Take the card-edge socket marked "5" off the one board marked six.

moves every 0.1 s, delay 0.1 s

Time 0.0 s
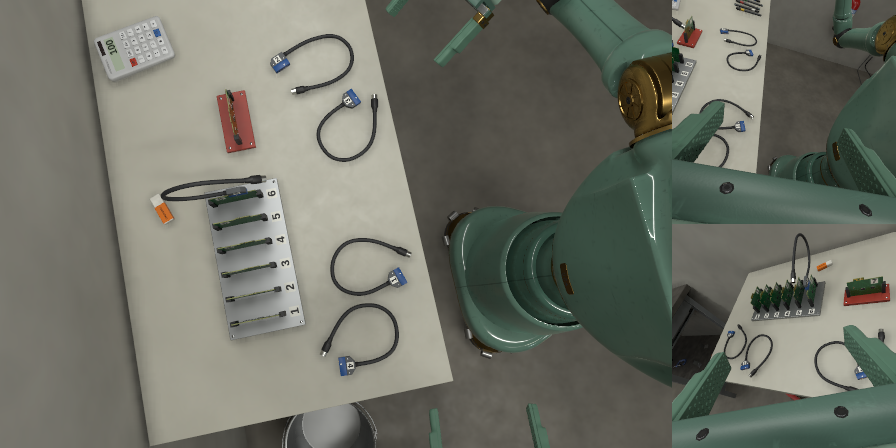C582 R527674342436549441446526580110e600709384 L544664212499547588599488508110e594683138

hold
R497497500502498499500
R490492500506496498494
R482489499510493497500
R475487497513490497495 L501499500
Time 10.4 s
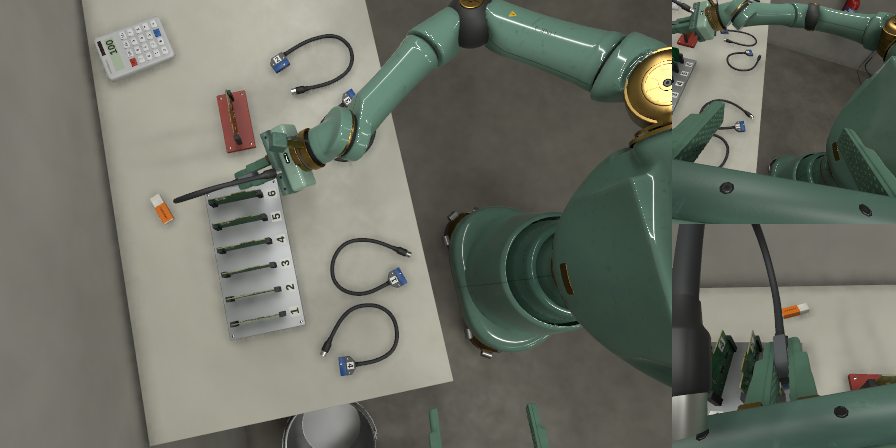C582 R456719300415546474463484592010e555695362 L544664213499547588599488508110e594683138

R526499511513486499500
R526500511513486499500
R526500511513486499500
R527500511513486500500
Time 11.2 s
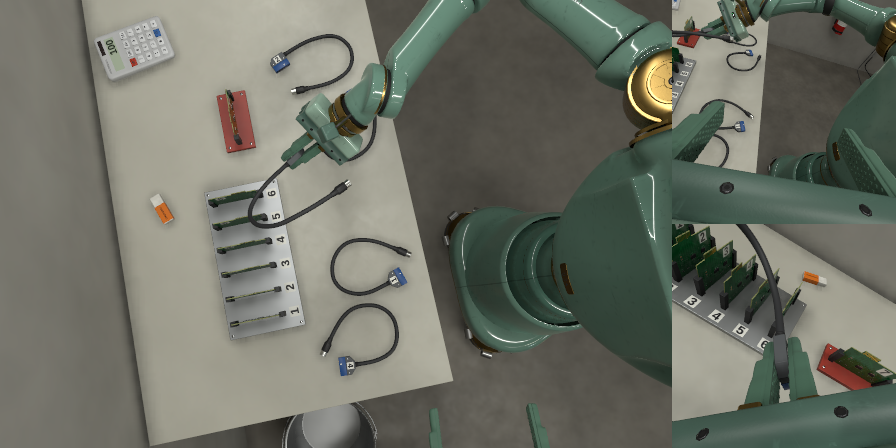C582 R478720308429560463432455559010e567682379 L544664213499547588599488508110e594683138

R514510503511488500500e501476505
R510509503508491500500e496466501
R508509503507493499500e494464498
R508510505507493499500e493463495
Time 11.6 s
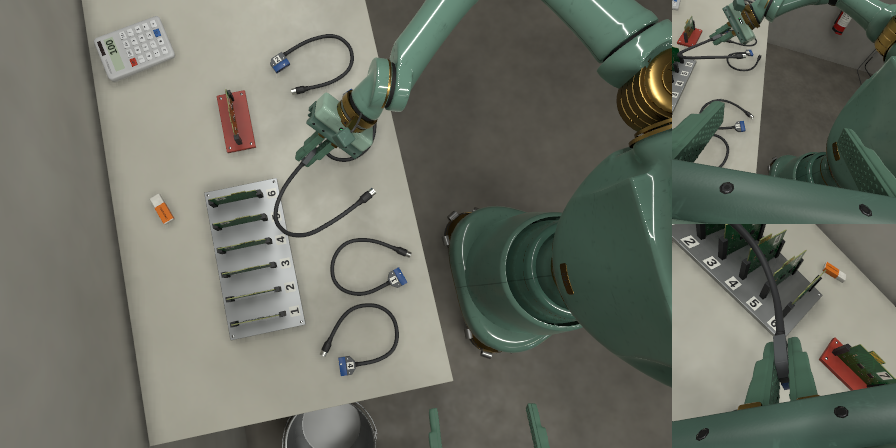C582 R483724310434564461425448542010e568673382 L544664213499547588599488508110e594683138

R508517506510490499500e489461489
R509523507512488500500e486464485
R509528507513488500500e485476484
R509531505512489500500e485489485
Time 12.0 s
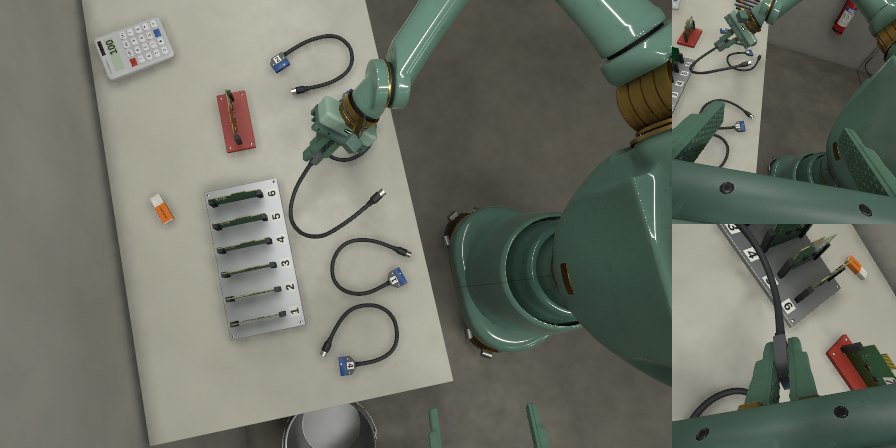C582 R486732312440570462420444521010e563658378 L544663213499547588599488508110e594683138

R507530504510491500500e487500489
R504525502507493500500e491505492
R503520501504495500500e494510496
R503516501
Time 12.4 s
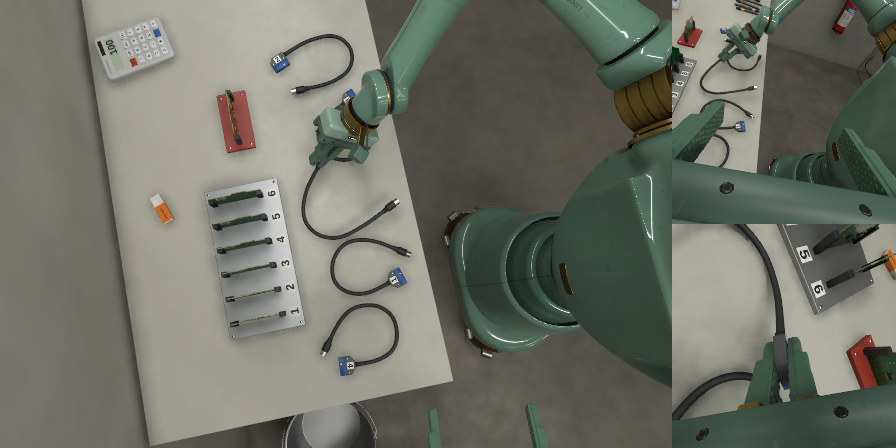C582 R489744313445575464419442504010e559656373 L544663213499547588599488508110e594683138

R501510500
R500503500
hold
hold
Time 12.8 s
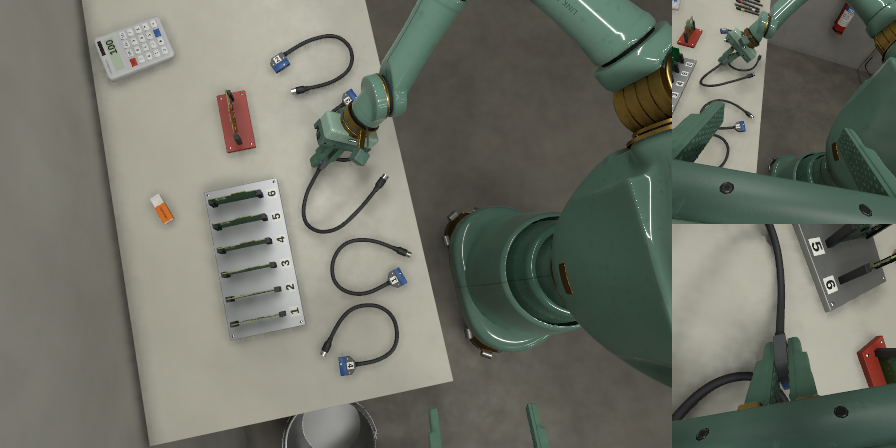C582 R489748313445575464419442503010e558660373 L544664213499547588599488508110e593684138

hold
hold
R500499500500500500510
R499498500499501499506
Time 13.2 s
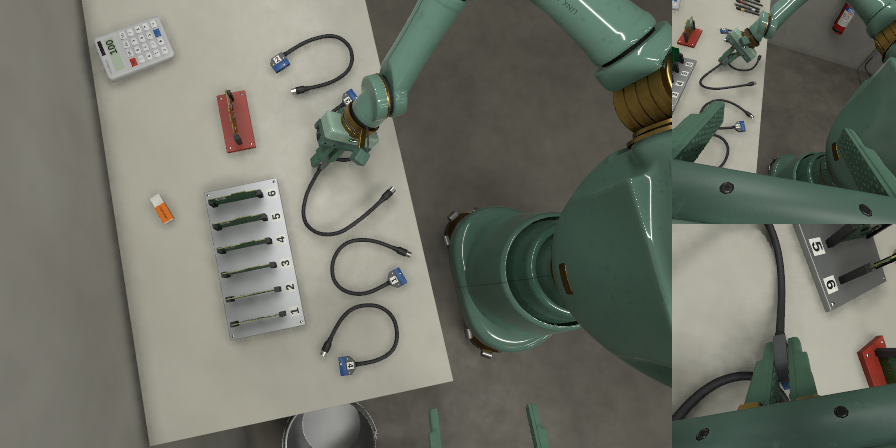C582 R489748313445575464419442503010e558660373 L544664213499547588599488508110e593684138

R498498500498504498513
R497497501495508496500
R496497502492511494513
R494496503490513494500
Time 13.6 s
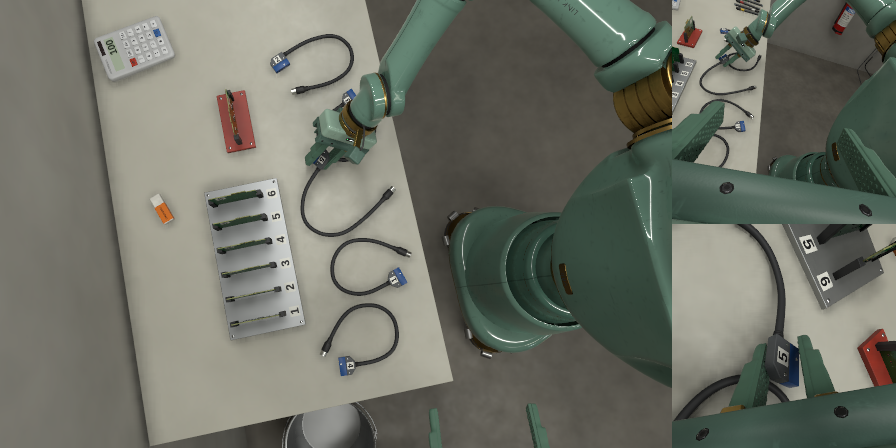C582 R488747314445576464417446512039e557659373 L544664213499547588599488508110e593684138

R494497503490514494508
R495498504490513494500
R497497505491512494507
R502493506493510495500
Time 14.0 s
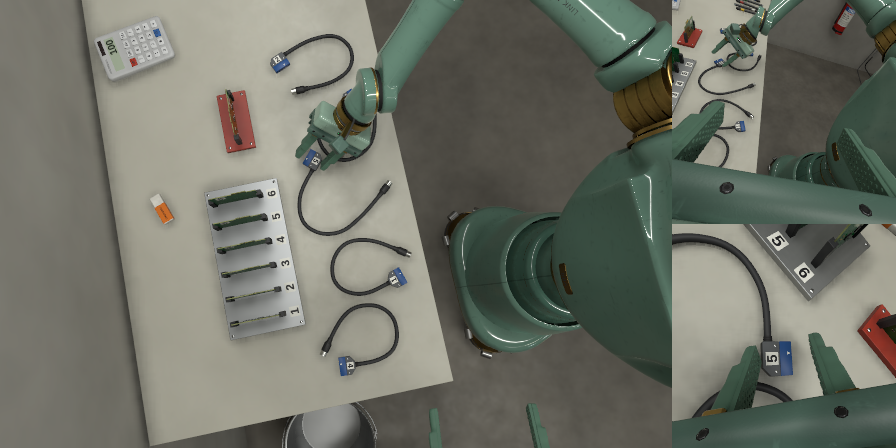C582 R485746315445575464417457535055e557659372 L544664213499547588599488508110e593684138

R507487506494508496509
R511481507494508497500
R511474507493510496511
R510468507492512495500
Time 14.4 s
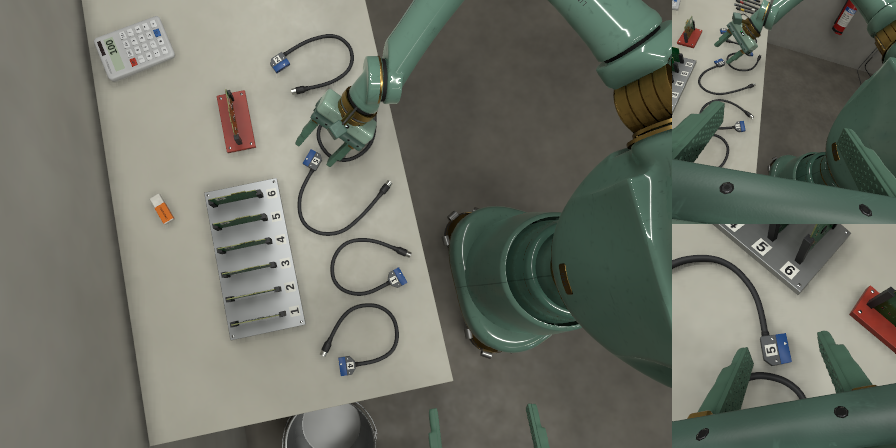C582 R488740318445575464420466550074e561657376 L544664212499547588599488508110e593684138

R509464506491512494511e523500518
R509464505491512493500e524504518
R508465505491512494505e521509516
R506473504493510495500e515510511
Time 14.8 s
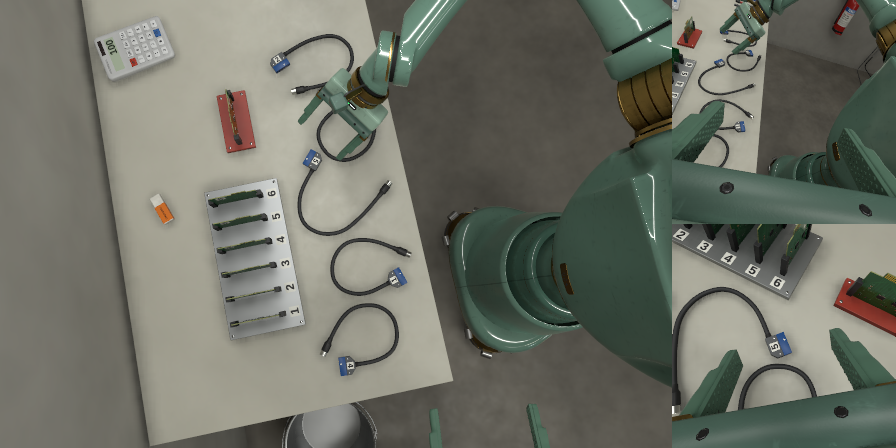C582 R492725320445576464428480566091e571656383 L544664213499547588599488508110e594683138

R504480503495507497500e511506507
R502489501e505504504
R501495500499501499500
hold
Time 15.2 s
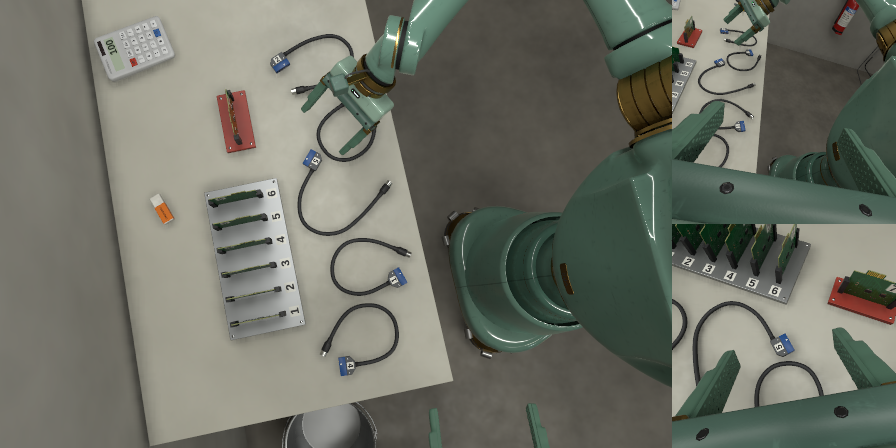C582 R493718321445575464433487573091e576659387 L544664213499547588599488508110e594683138

hold
hold
hold
hold
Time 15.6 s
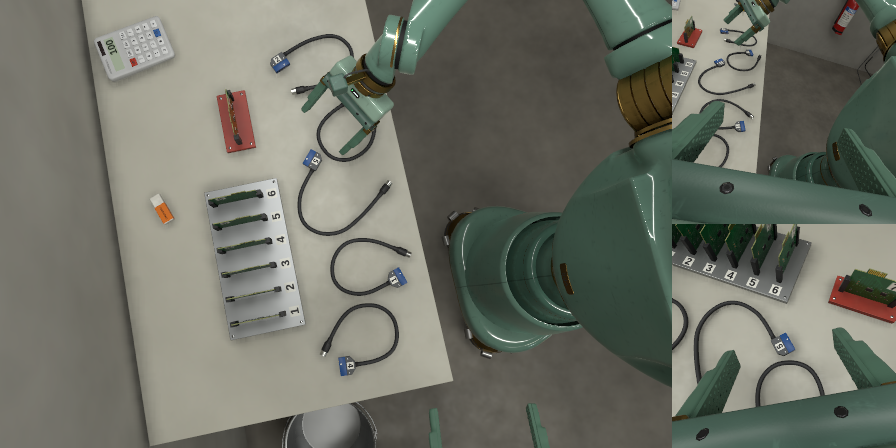C582 R493718321446576464433487574091e576659387 L544664213499547588599488508110e594683138

hold
hold
hold
hold
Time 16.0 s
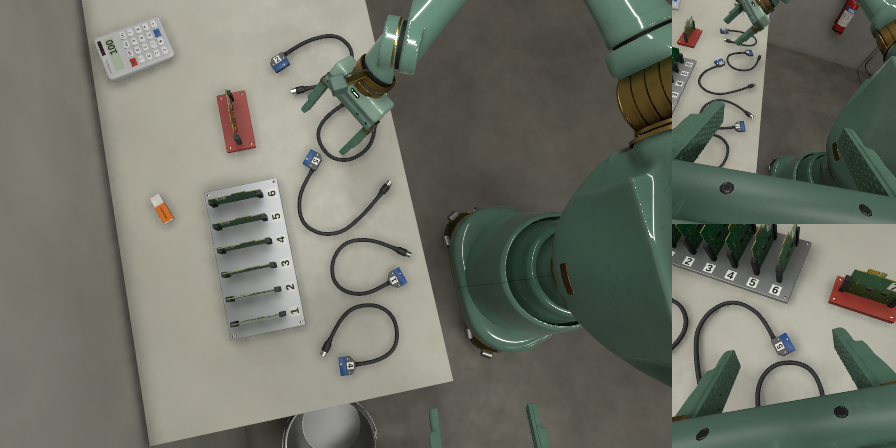C582 R493718321446576464433487574091e576659387 L544664213499547588599488508110e594683138

done
